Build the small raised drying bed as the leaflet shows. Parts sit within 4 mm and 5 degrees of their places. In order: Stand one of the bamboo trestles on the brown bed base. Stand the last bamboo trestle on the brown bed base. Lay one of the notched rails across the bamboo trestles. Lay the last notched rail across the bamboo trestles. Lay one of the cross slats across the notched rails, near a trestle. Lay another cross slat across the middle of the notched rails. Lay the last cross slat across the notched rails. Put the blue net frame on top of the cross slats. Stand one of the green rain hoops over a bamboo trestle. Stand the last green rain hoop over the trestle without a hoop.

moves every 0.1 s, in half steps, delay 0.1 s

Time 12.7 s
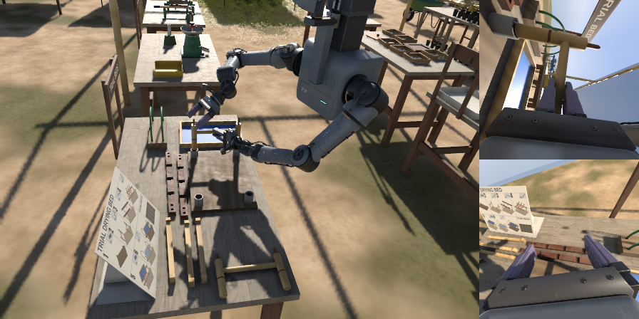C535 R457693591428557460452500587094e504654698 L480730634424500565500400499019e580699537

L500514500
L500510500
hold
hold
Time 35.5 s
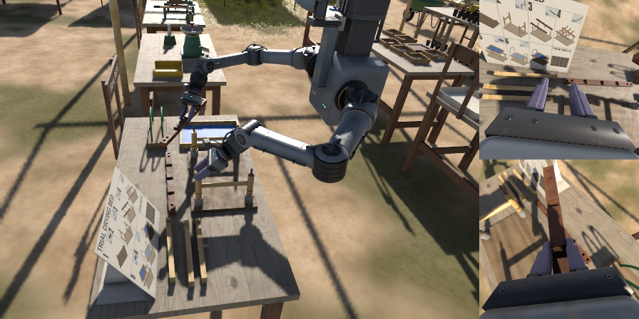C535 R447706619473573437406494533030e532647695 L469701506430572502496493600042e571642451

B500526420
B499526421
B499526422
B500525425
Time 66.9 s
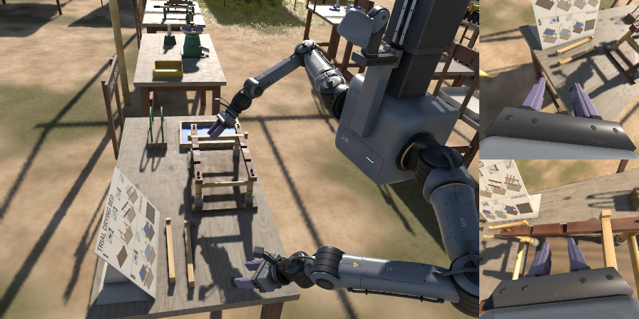C535 R478709583439570464464515592034e582621632 L515713403437567539548494587052e626643352

R474496391483478500500
R474494391483478500500
R475494393482476498500
R473492394482476498500
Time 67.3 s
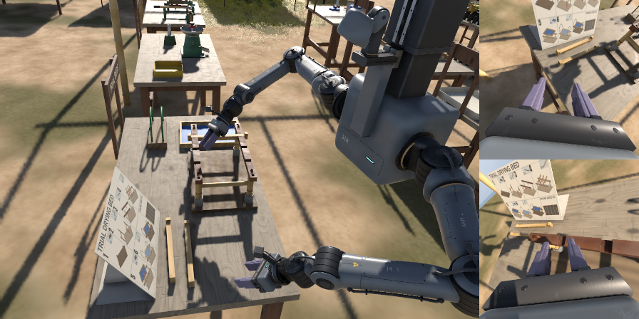C535 R471708556448564443448529580034e566631628 L515713403437567539548494587052e626643352

R473492394483478497500
R476494394483478497500
R476494394483478500500
R474494395483478500500e433534452
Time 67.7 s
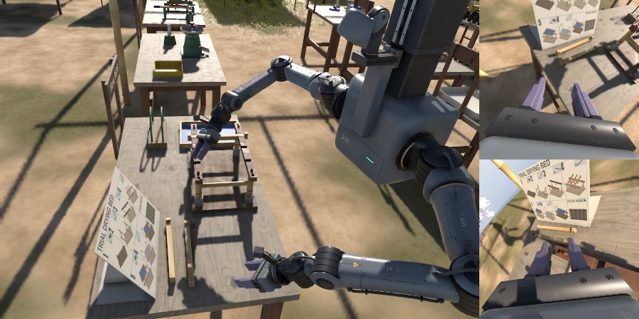C535 R466706535460557428437539567034e555637622 L515713403437567539548494587052e626643352

R477498396484478499500
R480506396488474501500
R485520397493472505500
R490532404498470511500
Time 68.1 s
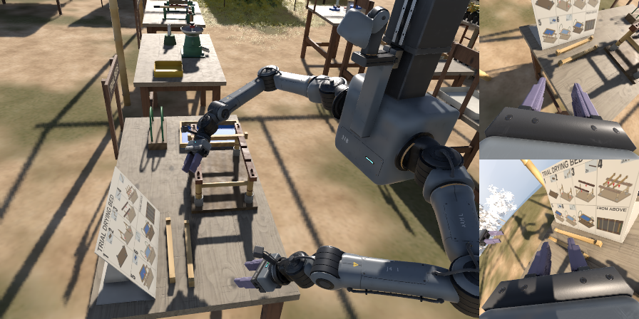C535 R461707512474548416426546549034e540645610 L515713404437567539548494587052e626643352

R498546415502468513500
R504556430508468514500
R507558441512470516500
R509560451514472520500
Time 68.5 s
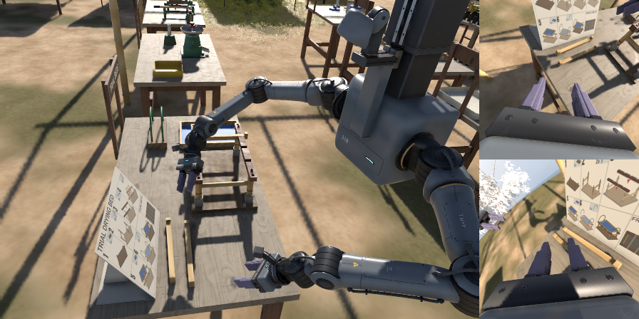C535 R461716493491548413412538530034e528652593 L515713403437567539548494587052e626643352

R511562457514472520500
R511564460516472518500
R511564460516474518500
R511562460516474518500
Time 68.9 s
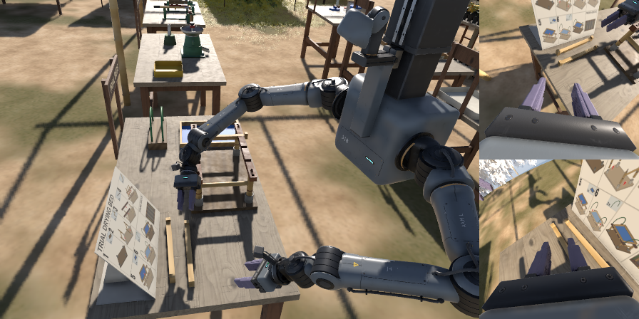C535 R463731481503558418403520510034e520655573 L515713403437567539548494587052e626643352

R512564462516472518500
R511562460516472518500
R509560461516474518500
R507550468512480516500
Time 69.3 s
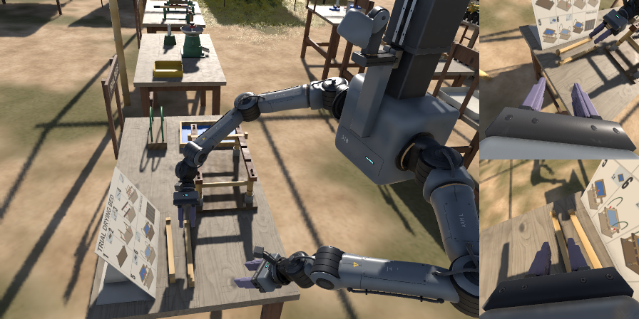C535 R465744474510566426401508493034e517657560 L515713403437567539548494587052e626643352

R505536479508486511500
R504520492
R500504497501498502500
R498500501
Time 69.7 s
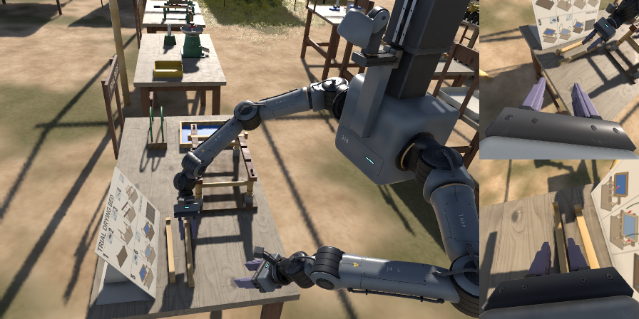C535 R467752469513572432402500482034e517659548 L515713403437567539548494587052e626643352

hold
R502504499
R503518493
R503534488
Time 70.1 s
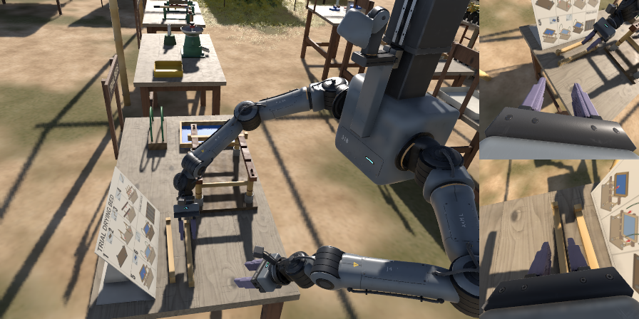C535 R466752469513572432402500481034e518659548 L515713403437567539548494587052e626643352

R504542485
R504544485
R501538492
R502532496
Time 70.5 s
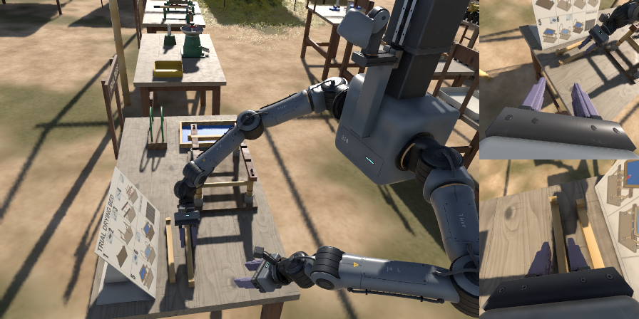C535 R467761466513572432402500481034e521666539 L515713403437567539548494587052e626643352

R500530500
R499528498
R499516498
hold
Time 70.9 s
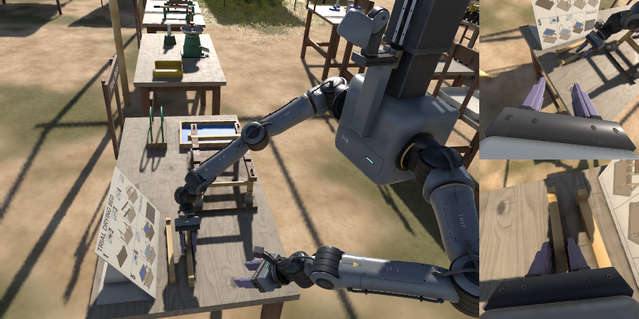C535 R467767465513572432402500481034e527673530 L515713404437567539548494587052e626643352

R497500502
R498500501500500500466
hold
hold
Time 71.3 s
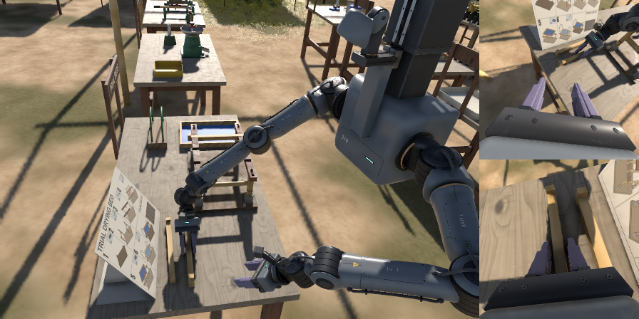C535 R467768465513572432402500481034e528675529 L515713404437567539548494587052e626643352

hold
hold
hold
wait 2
R500482500
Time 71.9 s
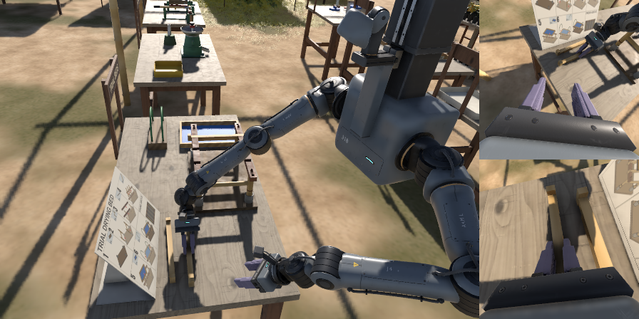C535 R467768465513572432402500481019e528675529 L515713403437567539548494587052e626643352

R501458502500502500500
R500432503500504500500
R506416501500506500500
R518408497497512502500e479452608
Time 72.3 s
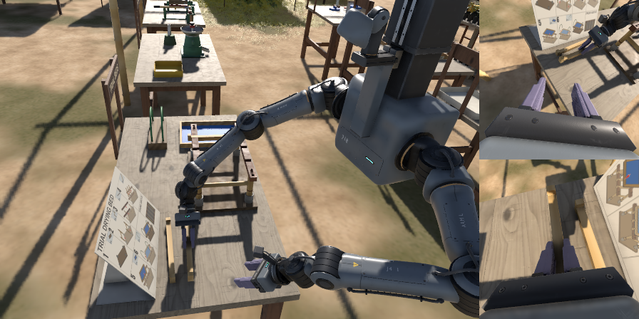C535 R467757465511572431401499484019e520666541 L515712404437567539548494587052e626643352

R526404496495518503500
R530398498493522505500
R531396495493524505500
R533398494493526505500
